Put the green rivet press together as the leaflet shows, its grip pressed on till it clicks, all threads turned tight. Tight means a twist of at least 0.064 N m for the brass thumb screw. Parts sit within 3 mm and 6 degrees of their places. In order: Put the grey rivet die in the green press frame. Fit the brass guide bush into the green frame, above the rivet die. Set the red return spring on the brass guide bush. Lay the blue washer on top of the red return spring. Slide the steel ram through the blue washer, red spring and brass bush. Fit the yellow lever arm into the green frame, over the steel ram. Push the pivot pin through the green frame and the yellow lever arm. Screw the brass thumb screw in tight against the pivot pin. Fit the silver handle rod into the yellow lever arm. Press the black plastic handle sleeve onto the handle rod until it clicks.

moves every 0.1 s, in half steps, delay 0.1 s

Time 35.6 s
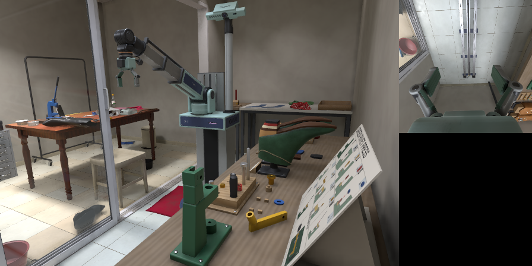C513 R412509563500600499588500452096e425463582

hold
B503500500
B511500500
B523500500
B534500501
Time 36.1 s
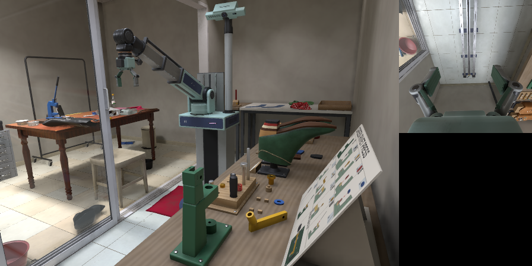C513 R410509559500600499588500452096e423463579

B544500501
B553500501
B560500501
B564500501
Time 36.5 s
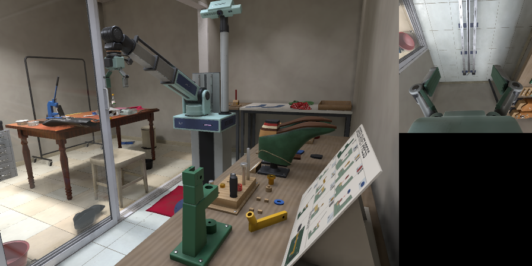C513 R400509540500600499588500453096e413463559

B567500501
B568499502
B567499502
B563500501
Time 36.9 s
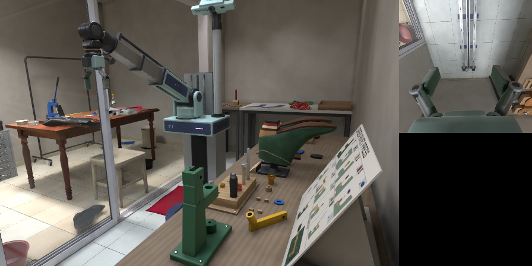C513 R387509514500600499588500453096e400463534

B558500501
B551499501
B543499501
B533500501
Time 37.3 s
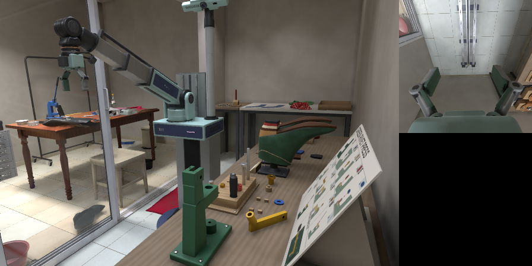C513 R376509492500600500588500453096e389463514

B522500500
B511500500
hold
hold
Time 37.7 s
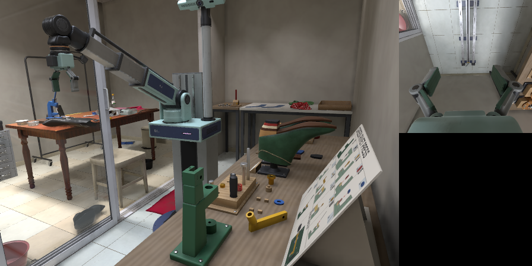C513 R375509489500600500588500453096e386463508

hold
hold
hold
hold
R500500500500546500460
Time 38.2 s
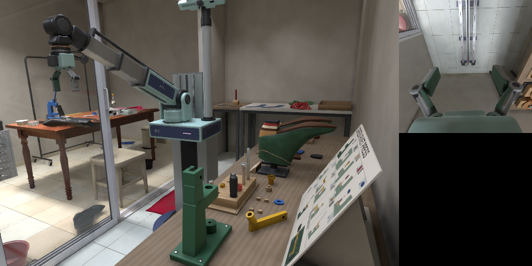C513 R374509489500600499588500453096e387463508

R500500500500592500460
R500500500499628498460
R506502499499632498460
R531510492494600492475
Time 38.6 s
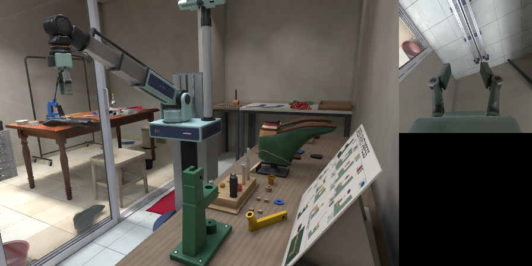C513 R375509489500600499538499408041e387463508

R564522485489560485500
R596534479483530477500
R614542475480520472500
R624544472477520466500
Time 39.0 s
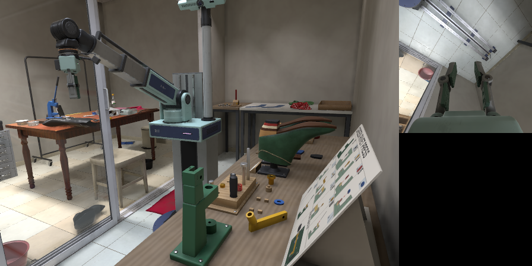C513 R388514486509599490518489402036e394468511

R629544470480520463500
R628542470481522460500
R628542470486522460500
R624542472489522459500
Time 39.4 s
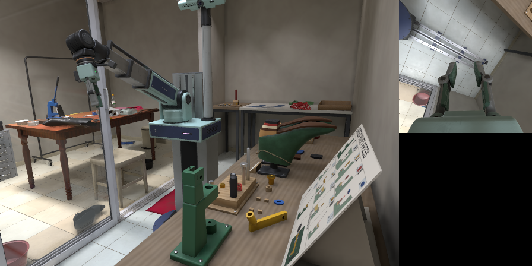C513 R410521480528593478502476403036e404478514

R620540474491522458500
R616538474493522457500
R612536476496522455500
R610536475499522456500
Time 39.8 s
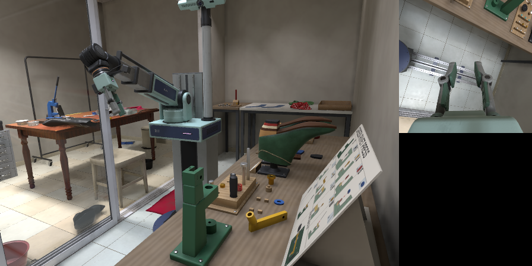C513 R432529476549582469481475405036e413489515

R608536475502522457500
R606536476504522456500
R602534478506520457500
R600532477508520456500
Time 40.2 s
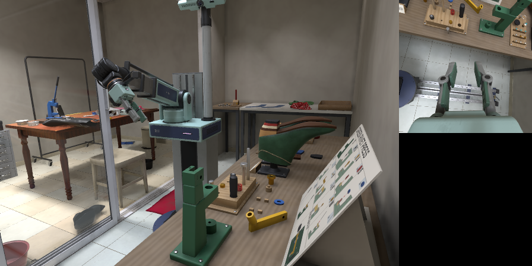C513 R448534472561570464465483408036e421500516

R594530478509518458500
R577524481508516465500
R556520487506512475500
R538514491505508482500
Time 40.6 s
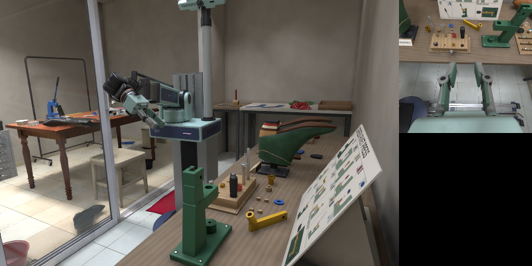C513 R462539469571558461454496411036e428510515

R526508494503504488500
R516504497
hold
hold
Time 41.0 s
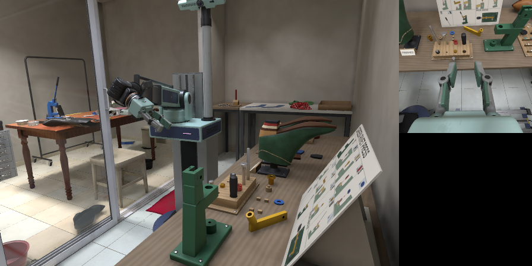C513 R465540468574554460452500412036e430512515

hold
R496502515499498498500
R498510532499496498500
R520534546498492496500
R550560549499490494500
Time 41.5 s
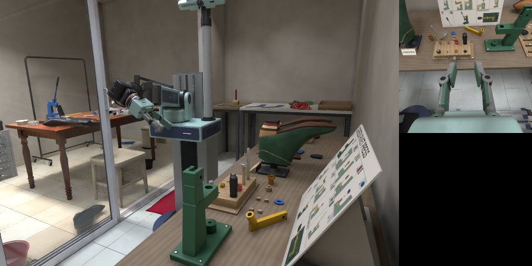C513 R465541471575554461454500411036e430515518

R576580544499488494500
R587588539499488494500
R592590530497488495500
R594590526497486495500
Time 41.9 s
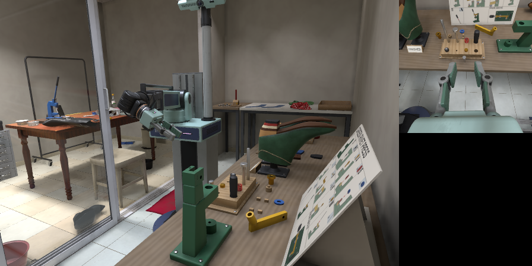C513 R478554478579550466460501408036e439528523

R598588520497486495500
R599586517497486495500
R602584514497488495500
R603582511499488494500
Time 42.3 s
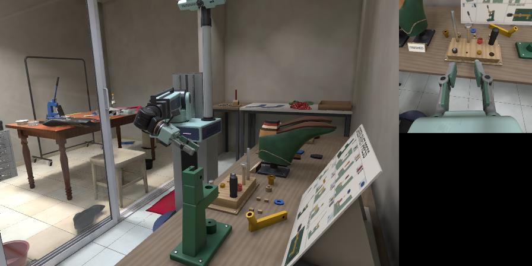C513 R494569482583547471467500406036e451542523

R605578506499488494500
R601570499497488495500
R584554496497490495500
R564538494498492496500
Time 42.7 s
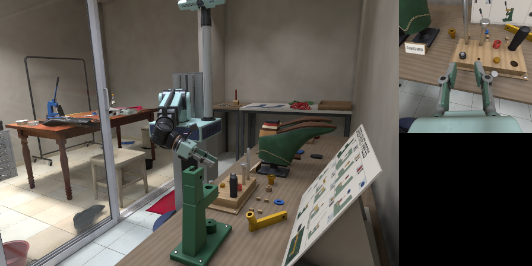C513 R512582482587544477474500403036e463553520

R536520496
hold
hold
hold
